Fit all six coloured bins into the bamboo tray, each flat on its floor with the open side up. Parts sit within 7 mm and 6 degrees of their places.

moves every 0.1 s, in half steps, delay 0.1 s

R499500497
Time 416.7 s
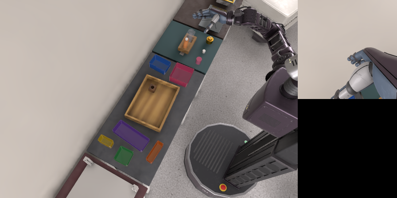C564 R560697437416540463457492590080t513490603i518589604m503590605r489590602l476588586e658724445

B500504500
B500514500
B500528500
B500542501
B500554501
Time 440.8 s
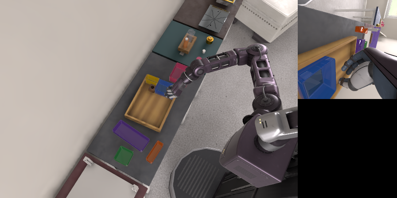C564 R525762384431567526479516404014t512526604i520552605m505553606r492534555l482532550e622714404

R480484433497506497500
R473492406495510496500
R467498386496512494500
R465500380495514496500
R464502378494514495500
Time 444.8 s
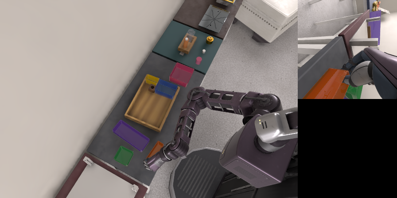C564 R501774299451580535450507414000t512531605i521544606m505543606r492534555l482532550e559742365

R500492500t504528486i497489494m499491493
R500476500t503523489i497490495m499491494r500500497
R498450504t503523489i497488494m500490494l501500498e482470509
R498424514r500500498e468432527
R493414539500498500500r500500498l501501498e468396554
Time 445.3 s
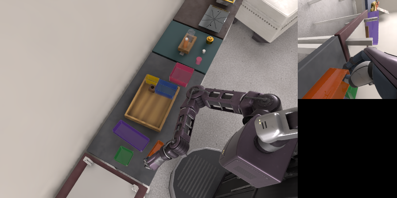C564 R500765300451580535450507414000t513534604i519545605m507543604r492534552l483532547e556736367

R490422568500496500500e492398574
R486442593501494498500t503526487i497487494m497489494r500500498l500500498
R486464606501492498500t504529484i497486493m497488493r500500498l500500498
R483482613500492500500t504531482i497484492m497486492e566470577
R483494618500492500500i498483491r499501498e573476571
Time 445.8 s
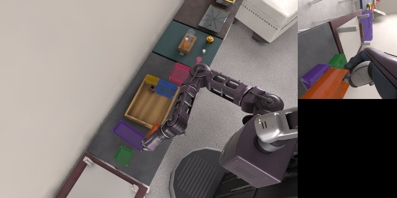C564 R497753322449580533454507411000t512535604i517546605m504543604r492534549l483533544e562718386

R482498615502494501500t504528485i499483492m500488493l500501499
R482498615502492501500t502522490i499487495m499491495
R483500613502492501500i498488495r500501499
R483500613501492498500l500501499
R484500616501494498500r500501499
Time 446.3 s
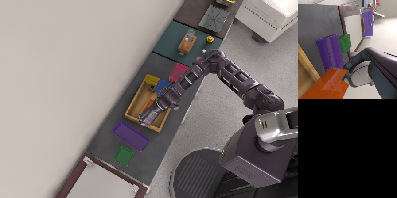C564 R493753350447580530460508409000t513534604i519545605m507543604r492535547l482534543e577711398

R482500615500492500500
R483502613502492501500
R483506607502492501500
R487508591503494499500
R492510565
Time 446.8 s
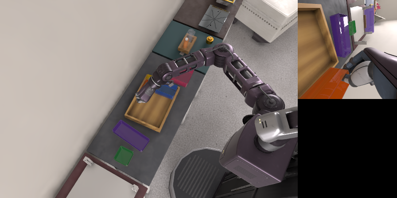C564 R489754377446580527465508406000t513534604i519545605m507543604r492535547l482535542e583709401

R495510535502496501500
R499504513502498501500
hold
hold
hold
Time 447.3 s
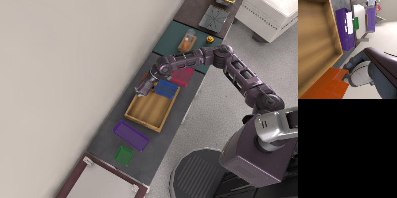C564 R489755382445580526467508406000t513534604i519545605m507543604r492535547l482535542e583710401

hold
hold
R500498496
Rt501523489i499489495m498490494r500501500
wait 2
R501504498502502496500i497491496m497489494
R503510499503504493500
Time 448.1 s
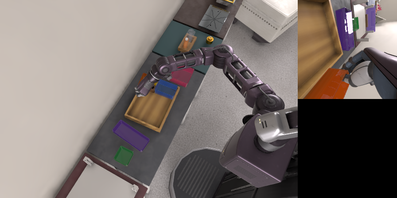C564 R489755381445580526467508406000t513534604i521544605m507544604r492536547l482535542e583710400

R503514497
R503514497503502495500m500491495
R501520498
R501526498
R501530498
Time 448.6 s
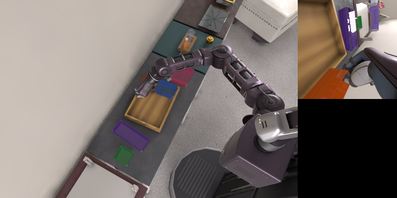C564 R489759382450581529465511407000t512534604i520545605m504544605r492536547l482535542e582711400

R501526498
R501518498
R501512498
R498508499
R496510500
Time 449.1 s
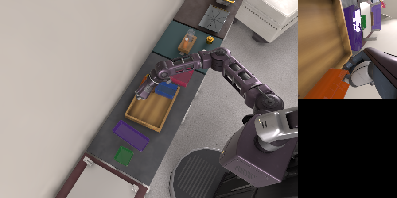C564 R489764382450581529465511407000t512534604i520545605m504544605r492536547l482535542e582714399

R499522497
R502534496t501517493i498492497m500493496
R503530497t500506498i499497499m500497499
R501516498t500499500i500501500m500501500
Rt500497500i500503500m500503500
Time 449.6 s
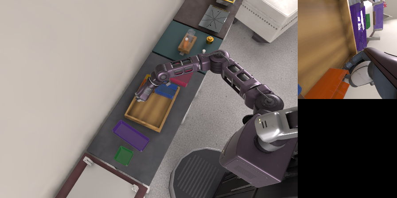C564 R489771382450581529465511407000t512533604i520546606m504544605r492536547l482535542e581717398

R502496496t500495500i500505500m500505500
R501480498t500494500i500507500m500507500r500499504l500498502e502484505
R501466498i500505500r500499503l500498504e503476508
R501456498t501497500m501504500r500498506l500499503
R501456498r500500503l501500505
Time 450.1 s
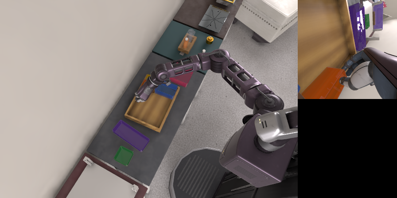C564 R489767382449581529465511407013t512527604i520553605m504552605r492535550l482533545e581714399

R499466497r500500503
Rr500500502
hold
Rr500500501l500500501
Rr500500501
R500494491
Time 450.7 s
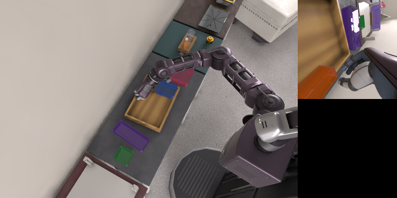C564 R489762382450581529465511407014t513526604i520553605m505553605r492534554l482533549e581712399

R497488479501500503500
R491486454r500499501
R482488421502500505500
R476494396501502507500
R473500382500502509500
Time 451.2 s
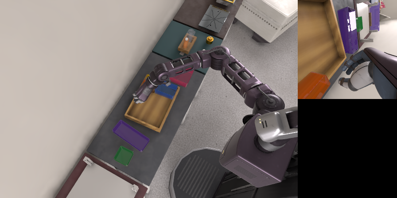C564 R486760372448580529465511407014t513526604i520553605m505553605r492534556l482533550e577711398

R474504380500502509500e448508469
R474504380501502507500e445518461
R474504380501500507500
R472504379500500509500
R473506382500502509500
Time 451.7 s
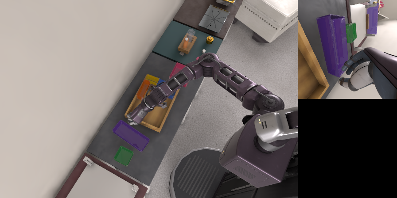C564 R479761343443576531463510408014t513526604i520553605m505553605r492534556l482533550e564716388

R473506382500502509500
R472506379501502507500
R472506379503502508500
R475508383503502508500
R475510387500500509500
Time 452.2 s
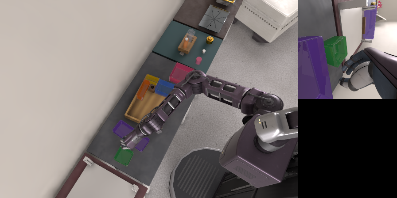C564 R472762315439572533461508408014t513526604i520553605m505553605r492534556l482533550e551725369

R479512402501500507500
R486514430502500505500
R493512459
R498506481
R500502496499500502500
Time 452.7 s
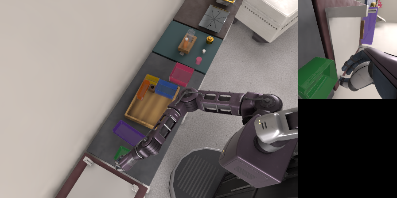C564 R468765297436569534460508409014t513526604i520553605m505553605r492534556l482533550e546729356

hold
hold
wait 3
R502500501
hold
hold
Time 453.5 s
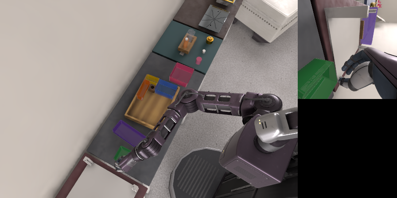C564 R468765297436569533460507409014t513526604i520553605m505553605r492534556l482533550e546730356

hold
R500512500
R500524500501500498500
R501536498
R501540498t500505500i500495500m500496500
R501534498
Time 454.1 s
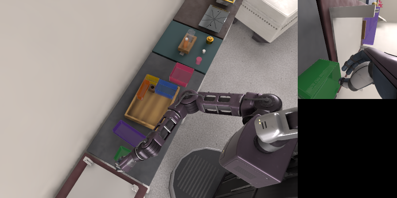C564 R468770298436569533460507409014t513526604i520553605m505553605r492534556l482533550e547732354

R500522500i500494500m500496500
R501510498t500504500i500494500m500496500
Rt500504500i500494500m500496500
Rt500504500i500495499m500496500
Rt500499500i500498499m500496500
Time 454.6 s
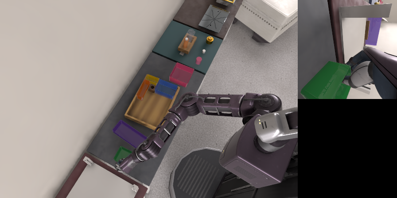C564 R468774297436569533460507409001t512532605i520545606m505546605r492534556l482533550e548734354

Rt501507498i499495498m500498499
R500492500t502520492i497489496m499493496r500500498l500500499
R500474500t504532483i495484493m499489492l500500498
R501446503t505534480i495482491m499486491r500500497e488468516
R504416506i494482491l501500498e486452526
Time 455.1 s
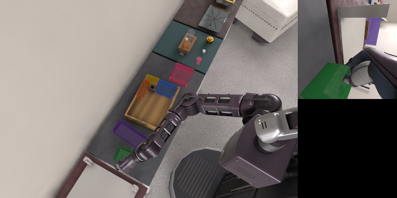C564 R468772298436569533460508409000t512534604i521543606m504544604r492534554l482533549e547732355

R513408528r500500498l501500498e495448548
R527422561500498500500t505532481i494482491r500500498e515456573
R539448591r500500498l500500498e536468594
R546470605500498500500e553476600
R548486610500498500500r500500498l500500498
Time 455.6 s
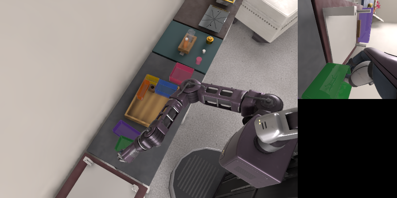C564 R473754310436569533461507408000t512534604i521543606m504544604r492533551l483533546e551722372

R547494612498496499500
R547500612
R547500612500496500500i494481490r500501498l500501499
R547502608
R548500610500498500500
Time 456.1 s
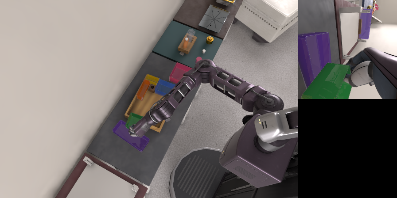C564 R485753337435569530464506407000t512534604i520543606m504544604r492534549l482534544e571717392

R547502608500498500500
R546502610500496500500r499501499l500501499
R544504609
R544504604501498498500
R538508588501498498500
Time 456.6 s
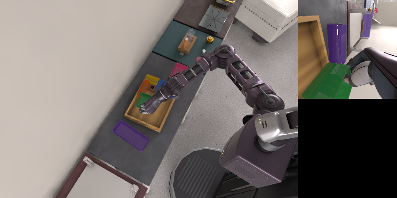C564 R496754364434569528466506406000t512534604i520543606m504544604r491535547l482535543e591709403

R528510564
R516512536e523490506
R506506516e512494503
Re502496501
hold
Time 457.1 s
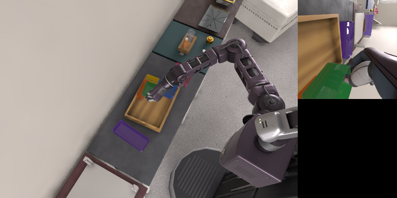C564 R501756376434569528467506406000t512534604i520543606m504544604r491535547l482535543e597706405

hold
hold
hold
R501498494
hold
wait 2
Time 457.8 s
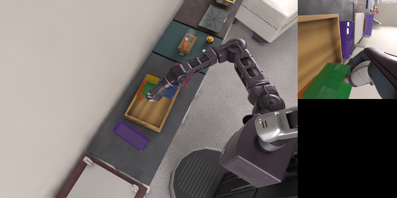C564 R501756375434570528467506406000t512534604i520543606m504544604r491535547l482535543e597706405

R500504496496506498500m500487493r500501500
R501508494491514496500
R501512494491516496500
R500514496495510497500
R502520496
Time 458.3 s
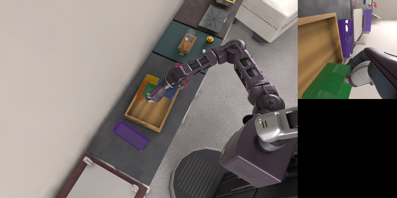C564 R501758375438572530460503409000t512534604i520543606m504544604r491536547l482535543e597708405

R501526498498502499500
R498528499
R496532498
R499544502
R501552503t503525487i496485493m500489494
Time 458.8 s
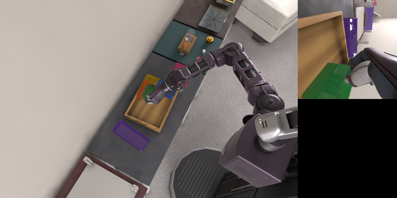C564 R501766375438573529459502409000t512534604i520543606m504544604r491536547l482535543e596712404

R502542501t501509497i499495498m500496498
R501522498t500499500i500501500m500501500
R501504498t500497500i500504500m499503500
R501496498t500496500i499505500m500505500
R501482498t500493499i500511500m500509500r500500503l500499503
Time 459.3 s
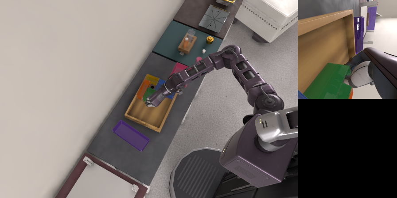C564 R501772375438573529459502409003t512531604i520547606m505547605r491536547l482535543e595714403

R501466498t500495500i500507500m500506501r500499503
R501452498r500498506l501498505
R499450497i500500499r500499504l500500503
R499464497m501500500r500500503
Ri500499500r500500502l500500501
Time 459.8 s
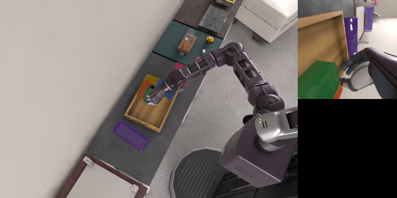C564 R501762376438573529459502409015t512526604i520553605m505553606r492534553l482534548e596710404

R501496498l500500501
hold
Rr500500501l500500501
Rr500500501
R500498496
R494492489
R488486474500502500500
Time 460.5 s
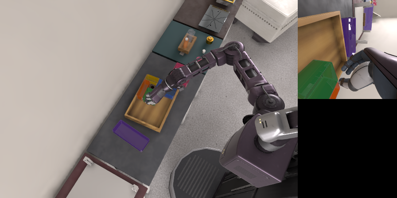C564 R501762375438573529459502409014t512526604i520552606m506553605r492534555l482534549e596710404

R473488448503504499500
R462494421503506499500
R452498403503506499500
R449502397501508498500
R450504395501508498500
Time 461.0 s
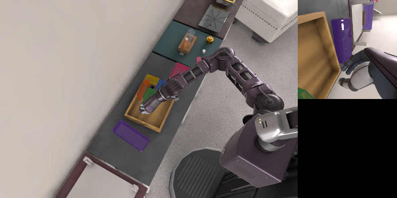C564 R492760358441573533455504411014t512526604i520552606m506553605r492534555l482534549e583717399

R449506392503508499500
R448506394503508497500e413530435
R449506397503508497500e414522429
R451510400503506499500
R455514406503506499500
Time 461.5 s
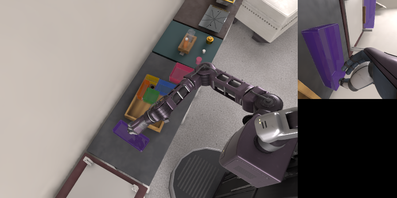C564 R479762333445574538449506414014t512526604i520552606m506553605r492534555l482534549e562725383

R467516428
R480514453500504500500
R490510478500502500500
hold
hold
